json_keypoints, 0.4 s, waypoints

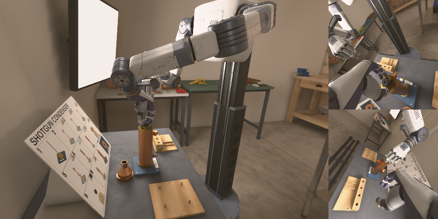R 405 -71 240, 1 0 -100, 62 79 1, 35, tips 15 21 124, 24 71 125, 7 72 125, -10 40 66, -22 39 60. L 530 114 201, 0 0 -100, 84 54 0, 30, tips 15 -24 124, 24 -69 126, 6 -70 125, -10 -40 62, -21 -40 57. Base. Camera 815 694 464, -51 -80 -31, -85 53 3
{"right": {"points": [404.2, -71.6, 359.6, 387.9, -92.8, 239.4, 422.0, -49.4, 239.8], "thumb": [14.7, 21.3, 124.4], "index": [23.7, 71.4, 125.1], "middle": [6.6, 71.6, 125.0], "ring": [-10.0, 39.9, 66.4], "little": [-21.7, 39.3, 59.5]}, "left": {"points": [530.1, 113.2, 321.2, 551.5, 127.3, 201.3, 509.0, 100.1, 201.2], "thumb": [15.1, -24.1, 124.5], "index": [24.3, -69.5, 125.9], "middle": [6.1, -69.6, 125.4], "ring": [-9.8, -40.1, 61.9], "little": [-21.4, -39.7, 57.3]}, "base": [0.0, 0.0, 0.000]}

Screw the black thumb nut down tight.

{"right": {"points": [403.9, -71.2, 359.9, 387.6, -92.4, 239.7, 421.7, -49.0, 240.1], "thumb": [14.6, 20.9, 124.2], "index": [23.7, 71.5, 125.1], "ring": [-10.0, 39.8, 66.4], "little": [-21.4, 39.3, 59.6]}, "left": {"points": [531.1, 113.4, 320.7, 534.7, 138.6, 200.8, 527.7, 89.1, 200.6], "thumb": [14.7, -24.4, 124.5], "index": [24.3, -69.9, 125.3], "middle": [6.2, -69.7, 125.6], "ring": [-9.8, -40.1, 64.5], "little": [-21.4, -39.7, 59.3]}}
